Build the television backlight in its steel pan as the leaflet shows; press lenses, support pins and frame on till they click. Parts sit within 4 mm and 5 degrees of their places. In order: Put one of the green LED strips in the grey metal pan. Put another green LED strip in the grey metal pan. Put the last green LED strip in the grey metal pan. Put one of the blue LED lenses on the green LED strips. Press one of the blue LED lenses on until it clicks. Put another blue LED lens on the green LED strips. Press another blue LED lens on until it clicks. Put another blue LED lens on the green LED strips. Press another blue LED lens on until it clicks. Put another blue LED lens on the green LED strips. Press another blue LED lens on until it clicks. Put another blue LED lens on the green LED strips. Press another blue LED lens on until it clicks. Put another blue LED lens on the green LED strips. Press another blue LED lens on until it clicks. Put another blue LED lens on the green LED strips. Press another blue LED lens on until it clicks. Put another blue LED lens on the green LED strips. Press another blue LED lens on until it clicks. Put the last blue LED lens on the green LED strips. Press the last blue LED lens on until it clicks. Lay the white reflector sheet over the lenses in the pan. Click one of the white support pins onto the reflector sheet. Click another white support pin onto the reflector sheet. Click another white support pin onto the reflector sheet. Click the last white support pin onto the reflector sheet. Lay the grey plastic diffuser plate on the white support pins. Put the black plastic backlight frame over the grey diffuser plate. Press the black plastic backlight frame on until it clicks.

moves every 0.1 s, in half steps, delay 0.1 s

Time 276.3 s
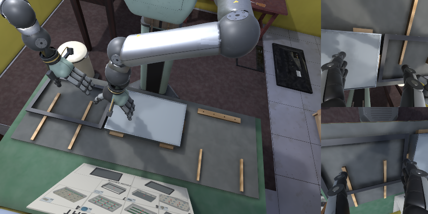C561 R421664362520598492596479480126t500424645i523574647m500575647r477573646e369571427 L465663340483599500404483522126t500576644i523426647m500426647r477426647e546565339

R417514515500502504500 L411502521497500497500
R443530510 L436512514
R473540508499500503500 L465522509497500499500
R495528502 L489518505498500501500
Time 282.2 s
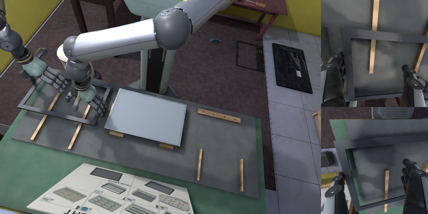C561 R393676369517598492597482482126t500420643i523574647m500575647r477573646e366578442 L438675347485599498403486521126t500576644i523424646m500424646r477424646e517576352

Rt500509504 Li500505501r500506502
R506498499499498498500t500510504 Li500505501m500505502
Rt500511505 Lm500505502
Li500505502m500506502r500506502
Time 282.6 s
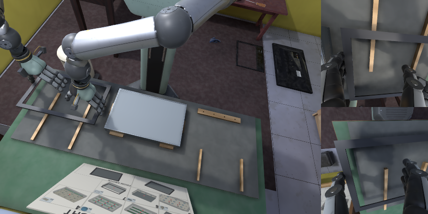C561 R393675369517598492597482482126t500421643i523574647m500575647r477573646e366578443 L438674347485599498403486521126t500576644i523425646m500424646r477425646e518575352

R506496499t500512505 L498494505
R508478499 L500478504
R514462498498498496500t500512505 L503460503502498504500i500506502
R531460495t500512505 L520460500502500505500m500506503
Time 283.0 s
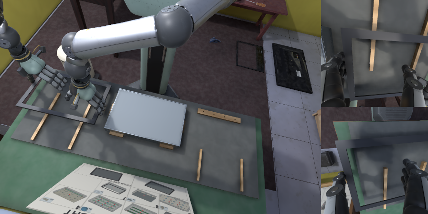C561 R393673369517598492597482482126t500422644i523574647m500575647r477573646e366577443 L438672347486599497403486521126t500576644i523425646m500425646r477425646e518573352

R546468490498500496500t500513505 L538470496502500505500i500506503r500507503
R561482485t500513505 L551484492502500505500e557480470
R570494484500498496500t500513505 L559496491502500505500e561488470
R574498484t500513505 L563500489502500505500m500507502e564494471
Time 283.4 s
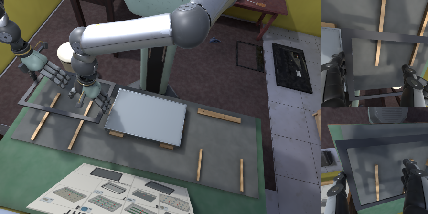C561 R402666367519598492596480482126t500423644i523574647m500575647r477573646e366575439 L448665345483598498403483520126t500576644i523425647m500425647r477425646e532568344

R574498484500500496500t500514505 L564500491e565494475
R574498484499500494500 L564500491502502505500m500507502r500507503e567492479
R575500486 L562500492i500506502e566498481
R576498483498498496500 L562498492504500505500r500508502e571496483
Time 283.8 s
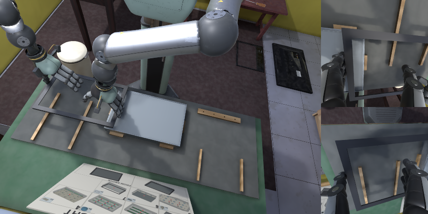C561 R415666364521597493596478481126t500424645i523574647m500575647r477573646e367575433 L461666341481598499404481521126t500576644i523426647m500426646r477425646e543567340

R576498483499498494500 L564500491504500505500
R576498483e516490447 L563500489502500505500
R576498483e517488444 L561500490502500505500i500506502
R576498483498500495500e518494448 L561500490502500505500
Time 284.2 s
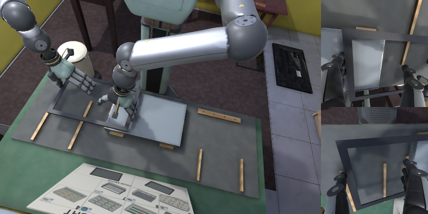C561 R429666361523597493595476481126t500424645i523574647m500575647r477573646e370573422 L475666338479598501404479521126t500576644i523426647m500426646r477426646e559566337

R576498483499500494500t500514504e520500447 L561500490502500505500r500507503
R574498484499498494500e524498445 L562500492502500505500m500507503
R576498483e525498445 L562500492504500505500
R576498483498500495500e528498446 L564500491504502505500
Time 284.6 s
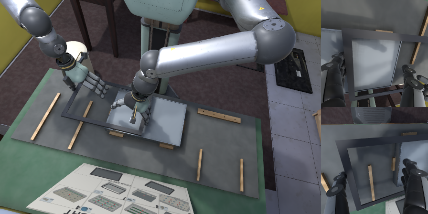C561 R445666357525597494595474481126t500425645i523574647m500575647r477573646e376572408 L492665334476597502405476520126t500576644i523426646m500425646r477425646e579566337

R574498484499500494500e531498447 L561500490502502505500i500507502r500508503
R576498483 L561498490502500505500r500508503
R577500485498498495500 L562500492502500505500m500508502
R576498483498498495500t500513505 L561500490502500505500r500508503
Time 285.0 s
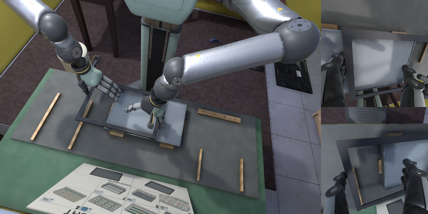C561 R459666354527596494594473481126t500425645i523574647m500575647r477573646e383572396 L506666331474597504406474520126t500576644i523426646m500426647r477426646e594566340

R573498482499500494500 L561500490502500505500
R574498484499500494500t500513505 L561500490502500505500
R574498484499500494500e545498453 L561502490502500505500r500508503
R572498485497500493500 L559502491502500505500m500507503
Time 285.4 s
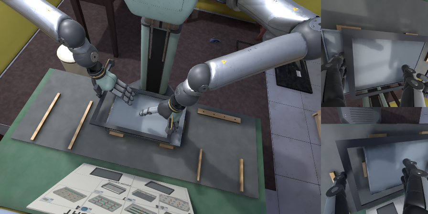C561 R472666351529596494594471480126t500424645i523574647m500575647r477573646e389573388 L519666328472596505406472520126t500576644i523426646m500426646r477426647e604566344

R564498486t500514505 L551500492i500506503e541498523
R542498492 L530498498502500504500
R518498496500498496500
hold
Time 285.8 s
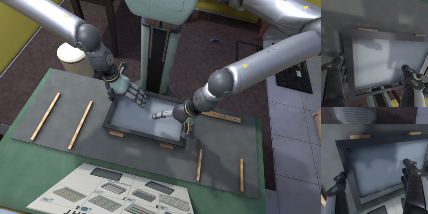C561 R484665349530595494593469480126t500424645i523574647m500575647r477573646e397573381 L531665325470595506407470520126t500576645i523426647m500426647r477426647e614567349

R505500498498500496500
hold
Li500507502
R508500499 L494502505
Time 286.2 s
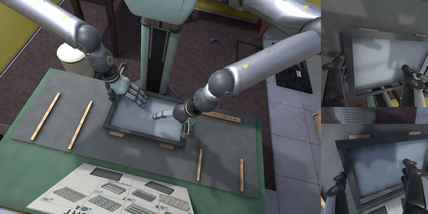C561 R483666349531595494593469480126t500424645i523574647m500575647r477573646e397573381 L531666325471595506407470520126t500576645i523426647m500426647r477426647e614567349

R504508500t500515505 L490508507
R502518499 L488514508
R504520498 L489516505
R506516499 L491514504
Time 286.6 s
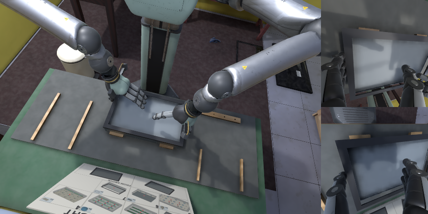C561 R483668349531595494593469480126t500424645i523574647m500575647r477573646e397575381 L530668325471595506407470520126t500576644i523426647m500426647r477426647e613568349

R508510499 L494510505
R508506499 L492506506
R504504500t500515506 L490504507
R502502499 L487506506
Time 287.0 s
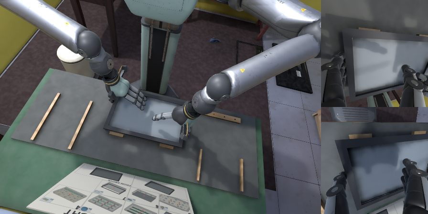C561 R483670349530595494593469480126t500424645i523574647m500575647r477573646e397576381 L530669325471595506407470520126t500576645i523426647m500426647r477426647e613568348

R500502500 L484506507
R498504501t500513505 L483504510502502504500
R501506502 L485504511
R506504504t500512504 L490504511r500510503
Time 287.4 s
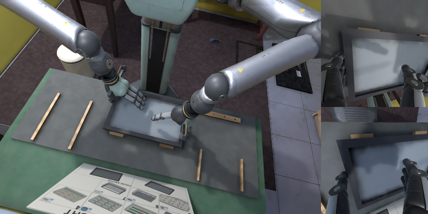C561 R482670349530595494593469480126t500426646i523574647m500575647r477573646e396576381 L529669325472596506407471521126t500576645i523425646m500425646r477425647e611568348

R511502506 L494504511m500509503
R512502508t500512503 L495502513
R511504506t500512503 L495504513
R511504504 L494506511
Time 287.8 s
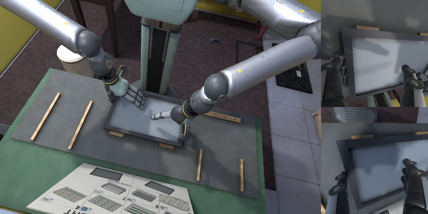C561 R482671350530595494593469480126t500425645i523574647m500575647r477573646e396577381 L529670326471596506407470521126t500576645i523426646m500426647r477426647e613569348

R510504502t500512504 L493506510
R510504502 L493506508
hold
R509502500
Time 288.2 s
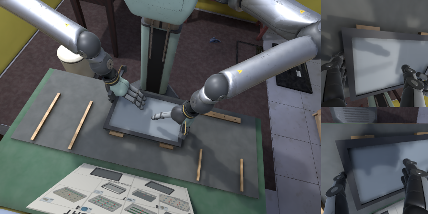C561 R482672350530595494593469481126t500424645i523574647m500575647r477573646e396577381 L530671326471596506407470521126t500576645i523426646m500426647r477426647e613569348

hold
Li500507503r500508503
R507500501 L494504507
R502500504 L501502506
R495500504 L509502505
